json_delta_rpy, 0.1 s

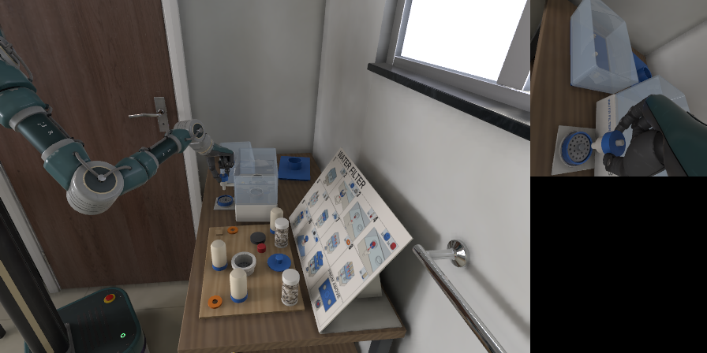R 573 -223 119, 9 -21 -97, 92 40 0, 15, tips 16 26 124, 16 69 125, 7 44 64, -10 41 57, -22 41 52. Base. Camera 138 -1043 628, 53 70 -49, 80 -60 0

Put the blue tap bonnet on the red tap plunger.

{"arm": {"position": {"x": 0.4, "y": -0.2, "z": -0.1}, "rotation": {"roll": 0.0, "pitch": -0.1, "yaw": -11.5}, "grip": 0.01, "middle": {"middle_x": 0.0, "middle_y": 0.5, "middle_z": -1.1}}}
